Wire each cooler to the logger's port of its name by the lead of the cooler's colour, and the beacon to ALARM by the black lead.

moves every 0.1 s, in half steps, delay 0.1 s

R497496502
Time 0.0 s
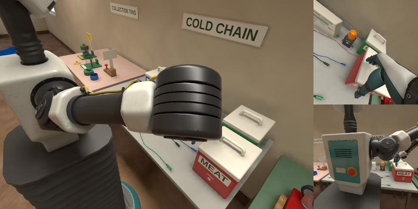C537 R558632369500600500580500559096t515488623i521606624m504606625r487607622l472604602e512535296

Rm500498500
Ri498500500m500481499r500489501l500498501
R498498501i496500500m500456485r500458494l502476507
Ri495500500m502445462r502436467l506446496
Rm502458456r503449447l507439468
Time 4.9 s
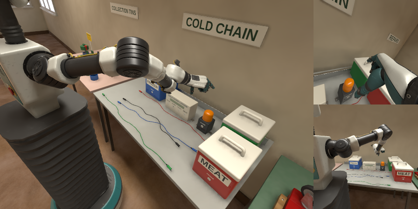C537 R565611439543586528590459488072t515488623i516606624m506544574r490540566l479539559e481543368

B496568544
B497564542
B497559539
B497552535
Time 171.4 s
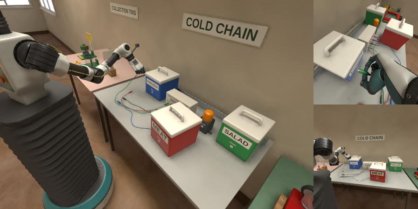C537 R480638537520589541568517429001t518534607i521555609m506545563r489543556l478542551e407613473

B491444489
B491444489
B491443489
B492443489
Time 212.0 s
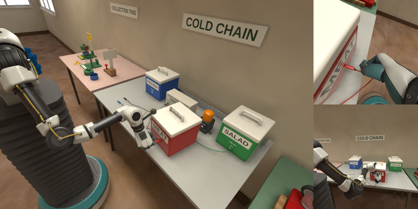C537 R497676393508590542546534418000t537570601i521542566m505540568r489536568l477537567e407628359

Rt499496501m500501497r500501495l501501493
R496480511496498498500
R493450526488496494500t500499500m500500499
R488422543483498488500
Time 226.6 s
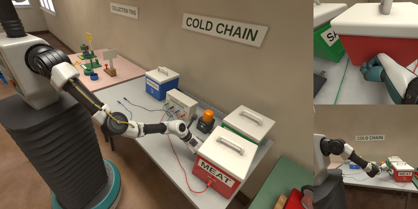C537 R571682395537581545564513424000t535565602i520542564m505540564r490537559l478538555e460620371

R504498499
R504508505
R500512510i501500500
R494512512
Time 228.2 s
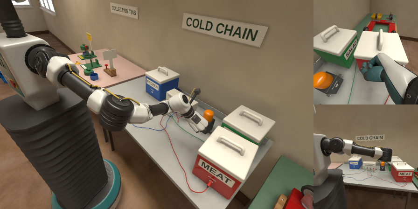C537 R567646400535582546565515425000t535565602i521542564m505541564r490537559l478538555e471581350

R497496500
R497496500
hold
hold
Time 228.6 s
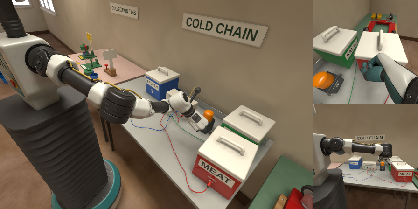C537 R568645401534582547565515426000t535565602i521542564m505541564r490537559l478538555e472577351

hold
R491500502498498501500
R484510505497494502500e495516497
R472522509495490504500e489532493
R461532515494486505500
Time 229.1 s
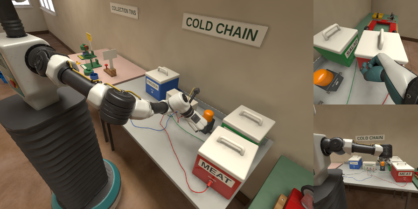C537 R566647401532583546567515427000t535565602i521542564m505541564r490537559l478538555e472578350

R450540524492480509500
R439548535490474510500
R432548546490472510500
R427546560490468510500
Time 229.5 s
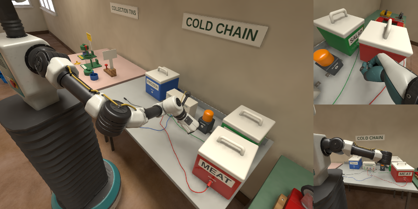C537 R555657407519587545577515438000t535565602i521542564m505541564r490537559l478538555e467589349

R424542572492464509500
R423536580493462508500
R424528585495462504500
R427516588497462502500
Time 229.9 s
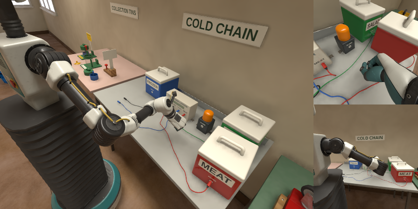C537 R539666423502590543589517459000t535565602i521542564m505541564r490537559l478538555e460607352

R433508586497464502500
R441500577497468500500
R449496565499472498500
R461492554500478497500
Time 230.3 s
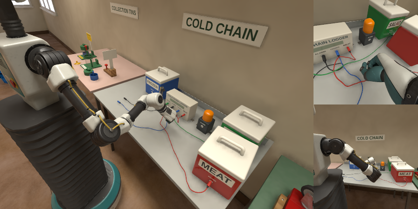C537 R525668440492591540597517481000t535565602i521542564m505541564r490537559l478538555e452622362

R473492537500486500500
R483494521500492500500
hold
hold
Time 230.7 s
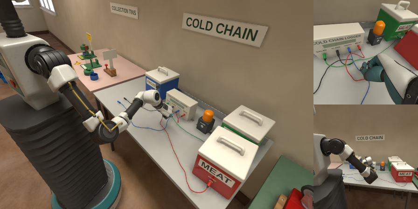C537 R520667447488591539598516491000t535565602i521542564m505541564r490537559l478538555e449627367

hold
Rt499498502i499497505
Rt499485512i500495528m500500502
Rt493458523i499516554m500501505r501501501l500500501
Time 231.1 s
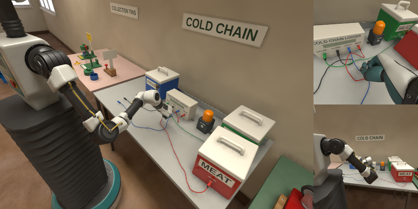C537 R520667446488591539598516491000t535564603i520540566m505541564r490537559l478538555e449628367

Rt483436520i498554556m501502507r501501503l501500502
Rt483441508i496565534m501501506r500502506
Rt486461498i495550506m501502505r500502506l501501504
Rt494482496i497522496m500502504
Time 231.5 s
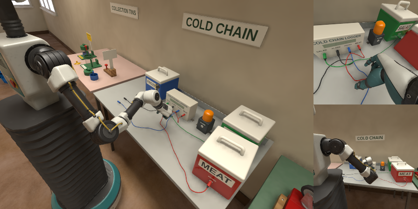C537 R520667446488591539598516491053t520499626i518592627m506542571r490539563l479538557e449628367

hold
hold
hold
hold
hold
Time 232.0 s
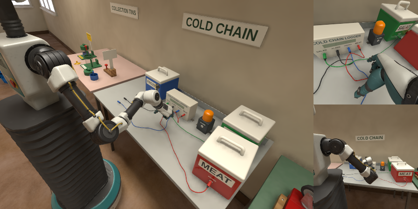C537 R520667446488591539598516491072t516488623i516606623m506544575r490540566l479539560e449627367

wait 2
B499503504
B496512517
B492525534
B488536550
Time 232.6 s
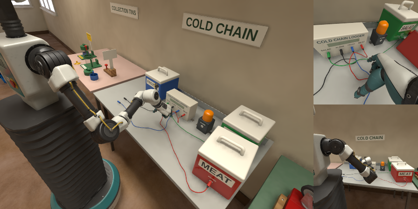C537 R517668452487591539598517494072t516488623i516606623m506544575r490540566l479539560e448627369

B486543559
B485544559
B487539552
R506500495 B491528538
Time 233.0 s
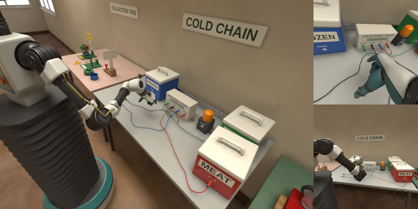C537 R489667483481591536598516510072t516488623i516606623m506544575r490540566l479539560e437628388

B495514520
hold
hold
hold
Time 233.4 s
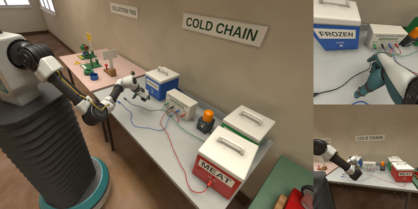C537 R481667490479591535597516516072t516488623i516606623m506544575r490540566l479539560e432627396

hold
hold
hold
hold
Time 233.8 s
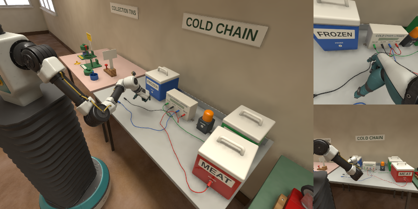C537 R481667490479591535597516516072t516488623i516606623m506544575r490540566l479539560e432628395

hold
R500498500
hold
hold
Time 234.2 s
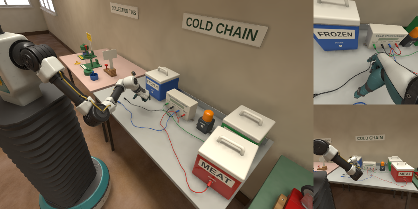C537 R481667490479591535597516516072t516488623i516606623m506544575r490540566l479539560e432628395

hold
hold
hold
hold
R478518520502488499500t499515502i499484501
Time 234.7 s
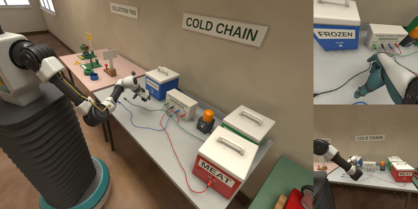C537 R481667490479591535597516516072t516488623i516606623m506544575r490540566l479539560e432628395

R452536540502476496500t499516501i499481498
R430548557502466493500t500514499i500484495
R421546567505464491500t500509493i501486483
R416542571505464491500t501510487i502489486
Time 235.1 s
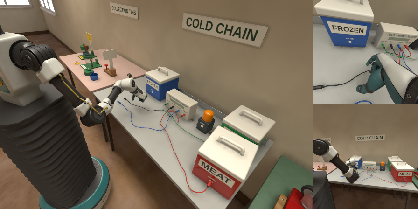C537 R472674497476591533594514530047t515503624i515587622m506544575r490540566l479539560e423635402

R415536569504464489500t500510484i501490490
R418528564504466489500t501511488i501491497
R422520559505470491500t501512494i500494500
R437512549505478491500t501510498i500495500
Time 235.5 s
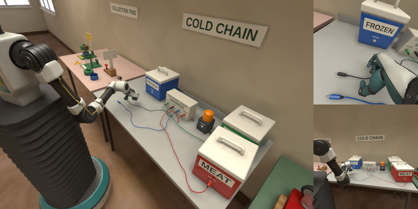C537 R455682512475592529584506554028t516516608i516573608m506544575r490540566l479539560e406643414

R450506537504484492500t500501499i501496499m500500499
R472502519502490496500t500507497i502488495m500500497r500500498l500501498
R489498506t500499500i500499500m500499500r499500500l500501500
Rt501502500m500500501
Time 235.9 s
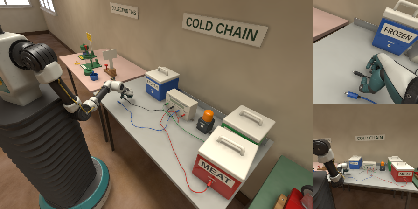C537 R445684520476593528576500565016t517524606i518565606m506544573r490540566l479539559e398645421

Rt501500501r500500501l500500501
hold
hold
R496516508
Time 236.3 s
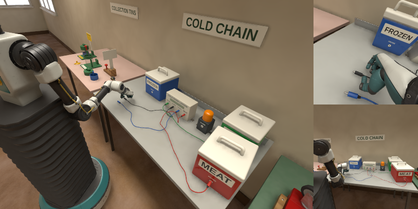C537 R445685520476593528576500565014t518526606i517567608m506544574r490540566l478539559e398645421

R494532515502498499500
R492538516503496500500
R493534513
R495526509
